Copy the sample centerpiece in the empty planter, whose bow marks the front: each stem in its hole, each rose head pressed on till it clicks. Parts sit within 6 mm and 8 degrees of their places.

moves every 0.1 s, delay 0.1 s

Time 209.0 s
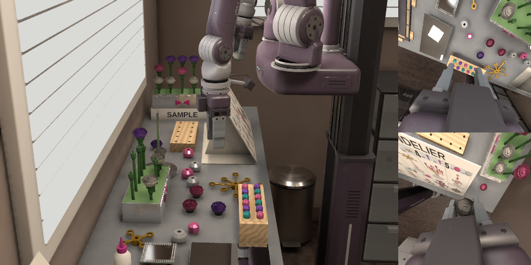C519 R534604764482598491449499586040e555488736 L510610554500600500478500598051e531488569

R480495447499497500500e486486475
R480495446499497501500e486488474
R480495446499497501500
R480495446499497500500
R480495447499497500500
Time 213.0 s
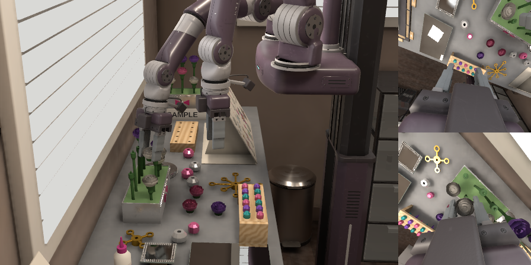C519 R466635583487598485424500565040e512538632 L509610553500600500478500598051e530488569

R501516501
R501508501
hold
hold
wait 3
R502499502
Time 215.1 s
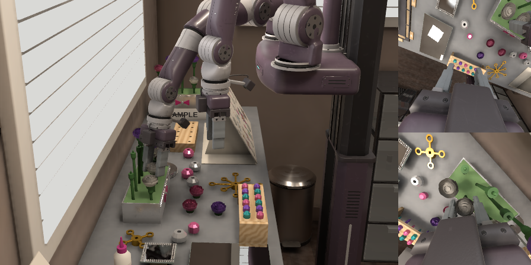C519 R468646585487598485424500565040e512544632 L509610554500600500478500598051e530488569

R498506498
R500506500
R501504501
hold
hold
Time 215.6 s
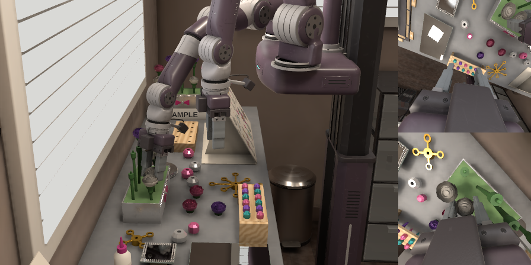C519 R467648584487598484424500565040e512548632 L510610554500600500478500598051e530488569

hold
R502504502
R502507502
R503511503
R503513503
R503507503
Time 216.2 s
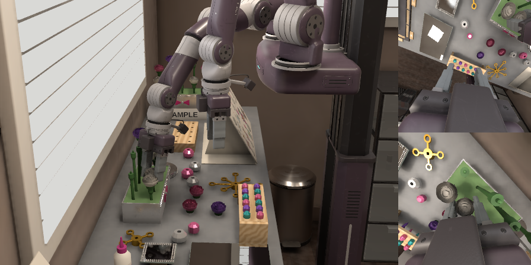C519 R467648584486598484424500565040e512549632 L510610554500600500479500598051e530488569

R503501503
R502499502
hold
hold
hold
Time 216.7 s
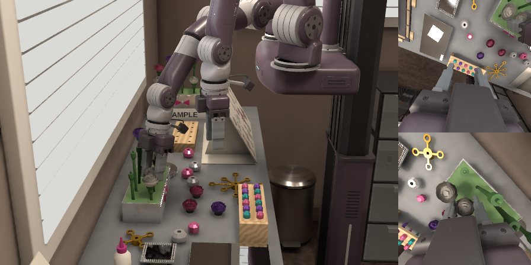C519 R467648584486598484424500565040e512547632 L509610553500600500478500598051e530488569

hold
hold
R501499501500500500511
hold
hold
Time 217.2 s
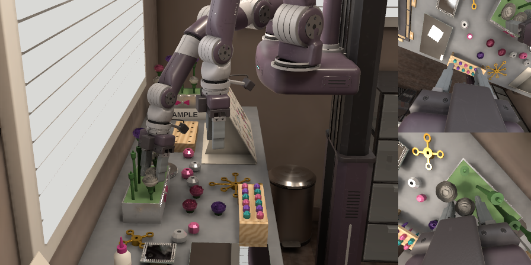C519 R467648584486598484424500565051e512547632 L509610553500600500478500598051e530488569

hold
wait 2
R502494502
R503488503
R504480504
R504474505
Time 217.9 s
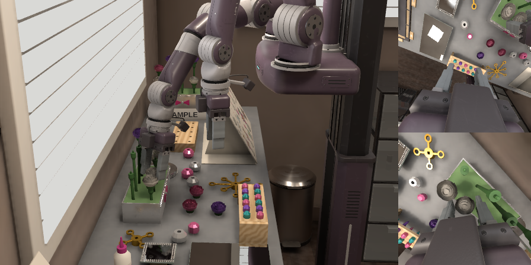C519 R468645585486598484424500565051e512542632 L509610553500600500478500598051e530488569

R503465503
R502457502
R501449501
R501444502
R502443505
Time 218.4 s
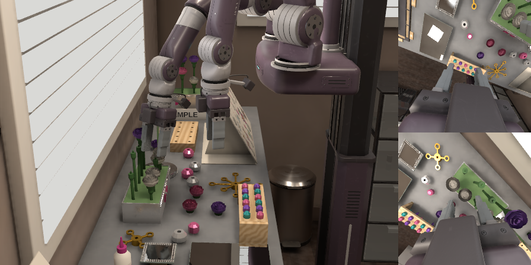C519 R468624586486598484424500565051e514521634 L509610553500600500478500598051e530488569

R504445512501501499508
R508453525501502498500
R512463539501504498500
R515478549501505498500
R516490555501505498500
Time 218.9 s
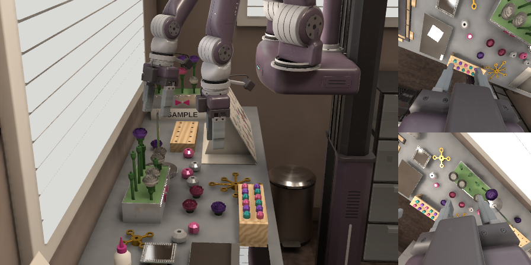C519 R472600598486598484426501568059e519498645 L509610553500600500478500598051e530488569

R517496557502505498500
R518498557502505498500
R518498557502504498500
R518498558502505498500
R518498558502505498500
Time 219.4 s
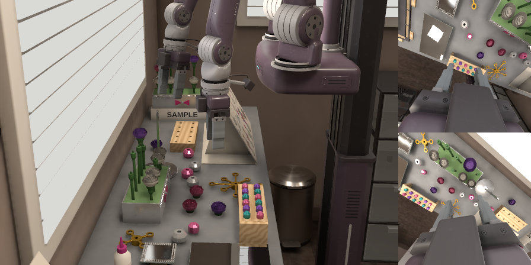C519 R480599627488598487432501574059e521485659 L509610553500600500478500598051e530488569

R518499557502505498500
R517499557502505498500
R517498557502505498500
R518499557502505498500
R518499557501505498500
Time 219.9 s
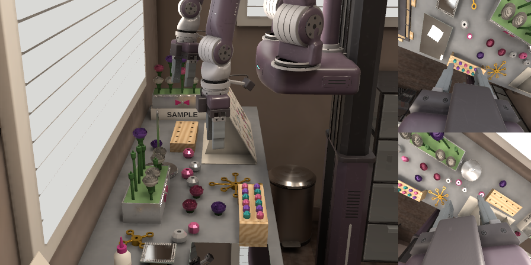C519 R488598656490599490439502579059e523479675 L509610554500600500478500598051e530488569

R518499558501505498500
R518499558502505499500
R519500558502505499500
R519500557502505498500
R518500557502505498500
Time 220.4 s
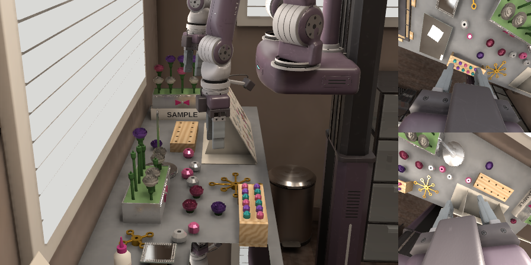C519 R496597686491599491447503585059e528476692 L509610554500600500478500598051e530488569

R518500557502505498500
R519500556502505498500
R518500556503505498500
R518500557503505498500
R518500556502505498500
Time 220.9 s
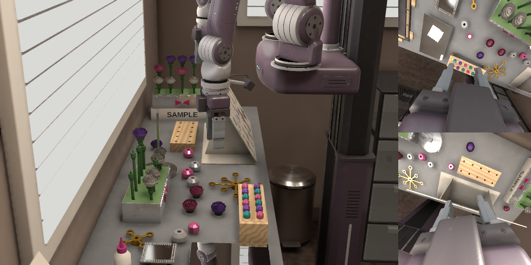C519 R504597715493600494454503589059e533476709 L510610554500600500478500598051e530488569

R518500556502505498500
R518500557502505498500
R518499557503505498500
R518499556503505498500
R517499556502505498500
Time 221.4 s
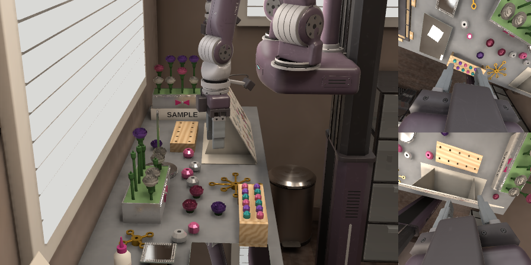C519 R513597744495600496463502593059e539479724 L510610554500600500478500598051e530488569

R517499556502505498500
R518499556502505498500
R517499557502505498500
R517500556502505498500
R517503555502505498500
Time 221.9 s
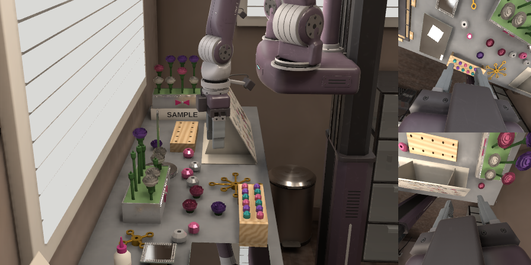C519 R521596774498600497471502596059e543486738 L510610554500600500478500598051e530488569

R516515551502505498500
R514528544502504499500
R510542529502503499500
R506551515
R503556505
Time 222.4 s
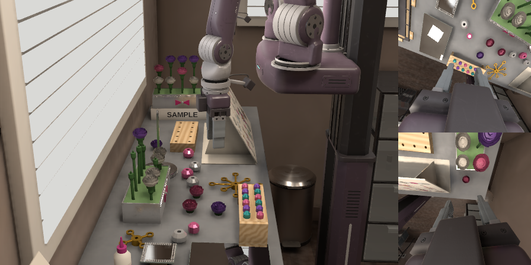C519 R527610795500600499478501597059e544504753 L510610554500600500478500598051e530488569

R501557501
R501557499
R501556499
R501551499
R501546499
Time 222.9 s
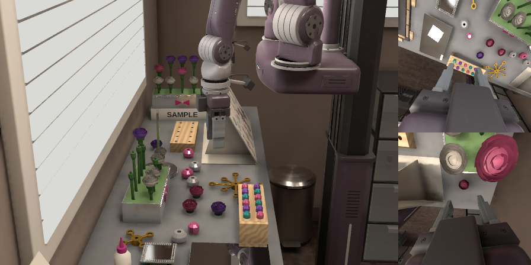C519 R527640796500600499478501597059e541527761 L510610554500600500478500598051e530488569

R500539499
R500531498
R500522499
R501515499
R501507499
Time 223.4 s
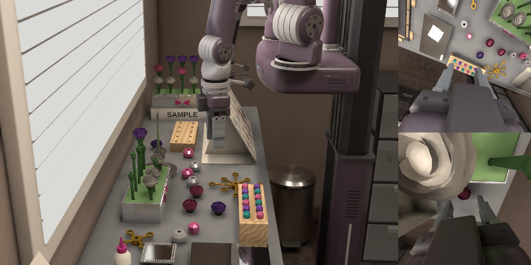C519 R527657796500600499478501597059e541541762 L510610554500600500478500598051e530488569

R501502499
hold
hold
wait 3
R500499498
hold
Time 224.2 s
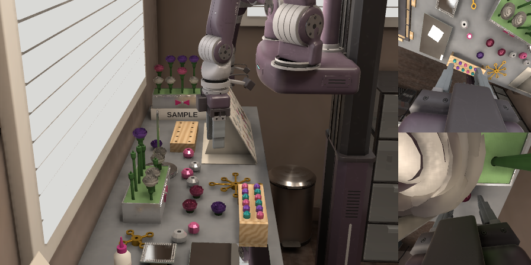C519 R527658796500600500478500597059e541542762 L510610554500600500478500598051e530488569

hold
hold
R500507498
R499517497
R500524496
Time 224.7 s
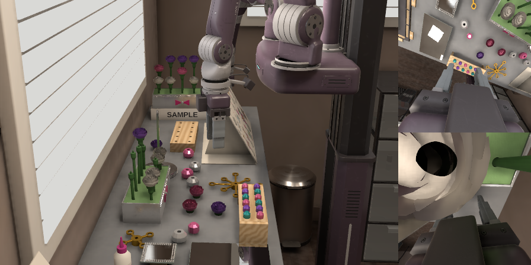C519 R527661795500600500478500597059e540545762 L510610554500600500478500598051e530488569

R500525498
R500523498
R500517499
R501509499
hold
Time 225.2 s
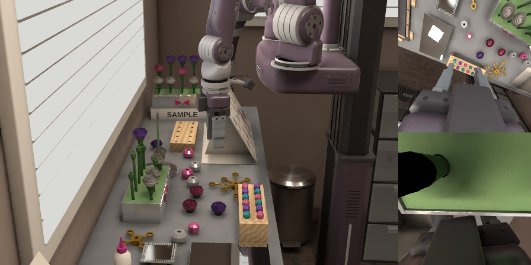C519 R526673795500600499478501597059e540556761 L510610554500600500478500598051e530488569

hold
R500498499500500500460
R500499499500500500460
R501499500500500500460
R501499500500500500490
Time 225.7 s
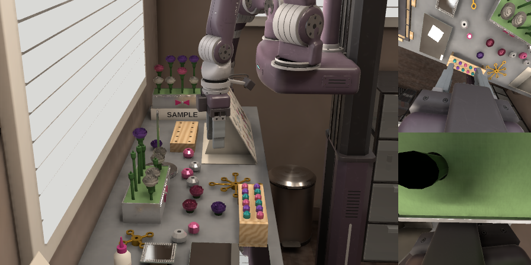C519 R526673795500600500478500597040e540556761 L510610554500600500478500598051e530488569

R501499499500500500490
R500499499500500500490
hold
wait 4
R502492499
R504484499
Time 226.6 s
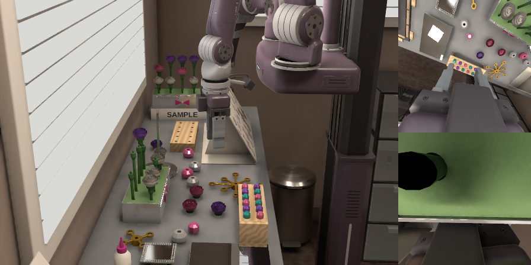C519 R527672795500600500478500597040e540555761 L510610554500600500478500598051e530488569

R509472499
R514464499e507459508
R519455499500500500500e511452507 Le503501503
R522451498
R515451498
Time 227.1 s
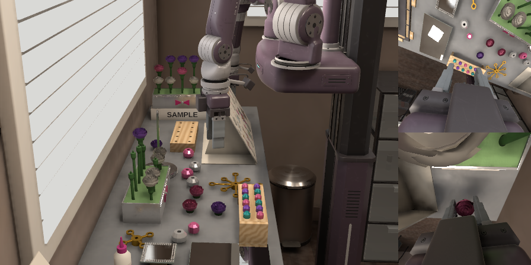C519 R534652795499600501478499598040e545534764 L509610554500600500478500598051e531488570

R506452499
R501449499
R500444499
R500441499
R500442500
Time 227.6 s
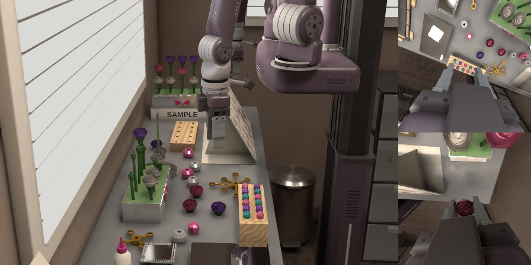C519 R536625794500600501478499598040e548510758 L509610554500600500478500598051e531488570

R500441500
R499441499
R497443492499499500500
R493447484499497500500
R486461470499493500500
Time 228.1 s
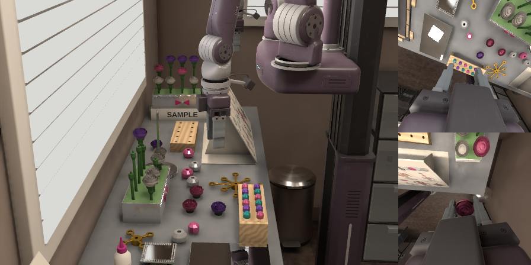C519 R534596791500600501476499597040e550489745 L510610554500600500478500598051e531488570

R480476457499490500500
R476491450499489500500
R476501448499489500500
R476506447499489500500
R476506447499488500500
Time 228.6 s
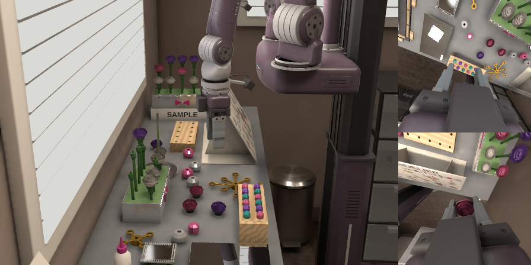C519 R523591767500600501458499591040e545479730 L510610554500600500478500598051e531488570

R476506447499488500500
R476507447499488501500
R476507447499489501500
R476506447499489501500
R476506447499488500500
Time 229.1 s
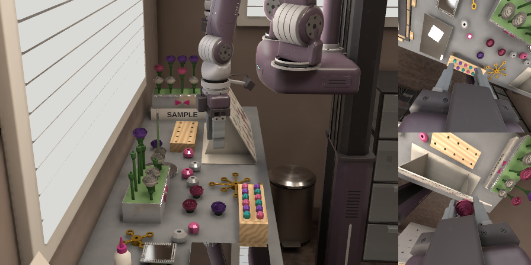C519 R510595739500600501441499580040e536477717 L510610554500600500478500598051e531488570

R476506448499488500500
R476507447498488501500
R476507447498488501500
R476507447499489501500
R476507447499489501500
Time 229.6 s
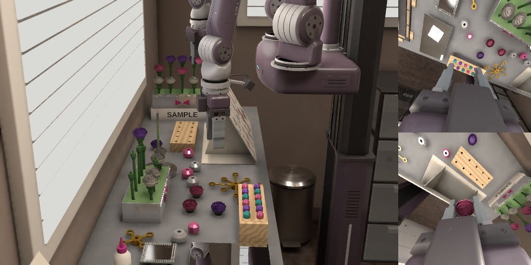C519 R498599712500600501425500566040e526479702 L509610554500600500478500598051e531488570

R476507447498488501500
R476507447498488500500
R476506448499489500500
R476507448499489501500
R476507447498488501500
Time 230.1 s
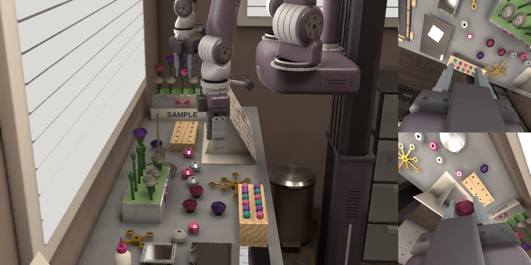C519 R485603684501600501413500550040e517484686 L509610554500600500478500598051e531488570

R476507447498488501500
R476507448499488501500
R476507448499488500500
R476506448499489500500
R476507448499489501500
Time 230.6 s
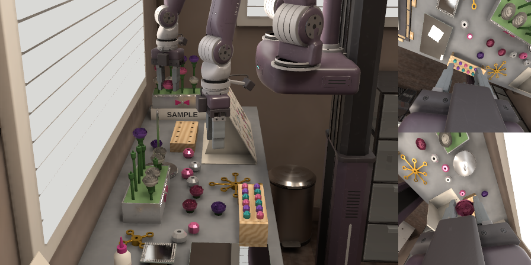C519 R472606656501600501405501530040e510493669 L509610554500600500478500598051e531488570

R476507448499488501500
R476508448499488501500
R477512449499489501500
R478518452498489501500
R483526462498491501500
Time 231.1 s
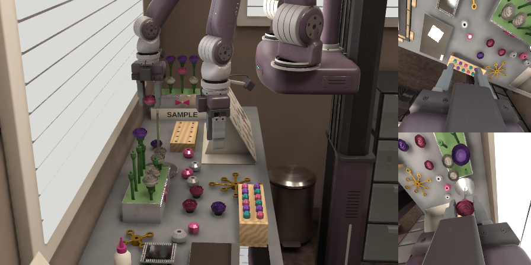C519 R460612630501600501401501510040e505509655 L509610553500600500478500598051e531488570

R488533473499494501500
R494534484499497501500
R497530492499498501500
R499522498
R501515500
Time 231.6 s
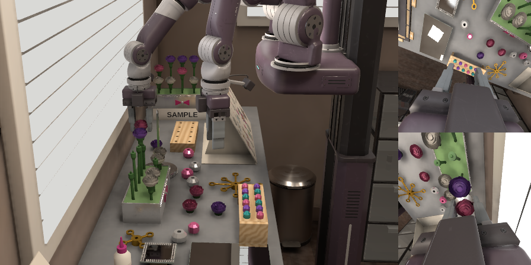C519 R456628621500600500400500504040e502526649 L509610554500600500478500598051e531488570

R501507500
hold
hold
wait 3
R501499503
hold
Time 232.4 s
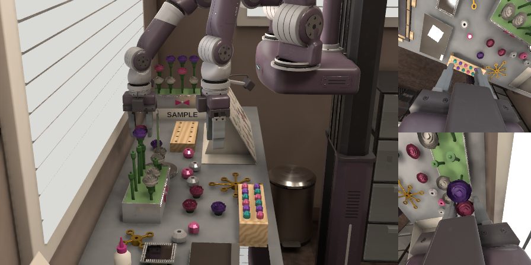C519 R456630621500600500400500504040e501528649 L509610554500600500478500598051e531488570

hold
hold
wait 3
R503505504
R504510507
R504512506
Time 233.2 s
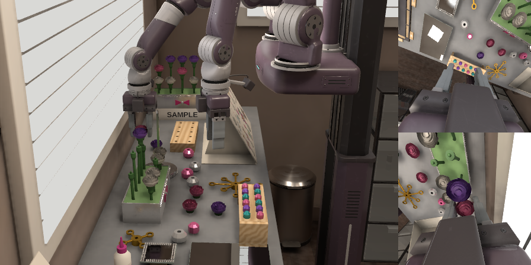C519 R457632622500600500400500504040e501529649 L509610553500600500478500598051e531488570

R502510503
R501508499
R501507497
R501507498
R500506500
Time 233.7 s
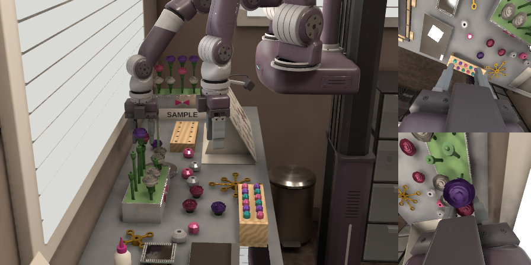C519 R457637622500600500400500504040e501533649 L509610553500600500478500598051e531488570

hold
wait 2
R501501501
R501502501
R502504501
R502507502
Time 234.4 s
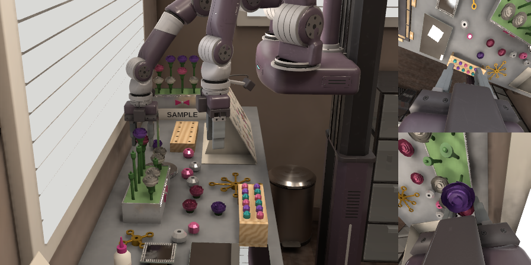C519 R457638622500600500400500504040e500534649 L510610554500600500478500598051e531488570

R502511502
R502513502
R503507502
R503501503
R502500502
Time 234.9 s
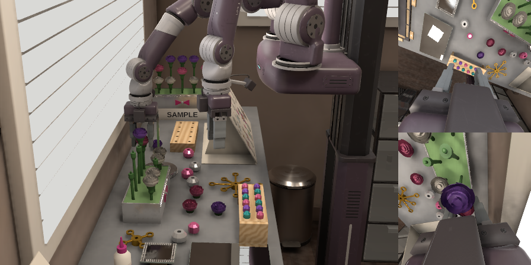C519 R457638622499600500400499504040e500534649 L510610554500600500479500598051e531488570

hold
R502500502
hold
R502500502500500500511
hold
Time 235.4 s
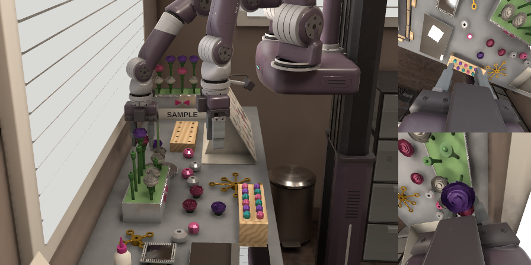C519 R457638622500600500400500504040e500534649 L510610554500600500478500598051e531488570

R501499501
hold
hold
hold
hold
hold
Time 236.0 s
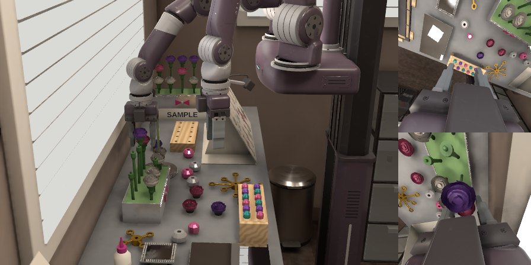C519 R457638623500600500400500504051e500534649 L510610554500600500478500598051e531488570

R501494501
R501488501
R501481501
R501474501
R501466503
R501461507500500500508
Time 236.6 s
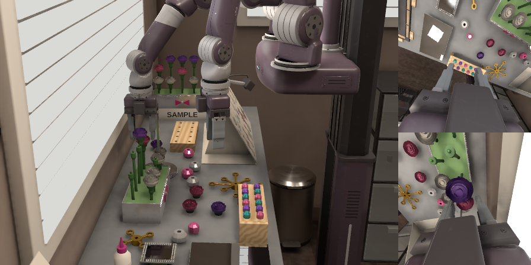C519 R457629623500600500400500504051e502524650 L509610554500600500478500598051e531488570

R502460518499500500500
R503464531498500499500
R503476544497500499500
R503490551496500500500
R503499554496500500500
